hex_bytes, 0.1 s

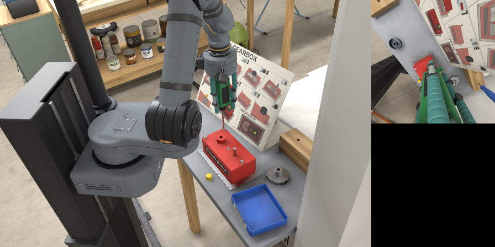R 51 672 883, 1 100 1, 73 -1 68, 47. Base. Camera 1722, -7 64 76, 99 11 0

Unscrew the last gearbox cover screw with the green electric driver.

800800800800800800B49800800800
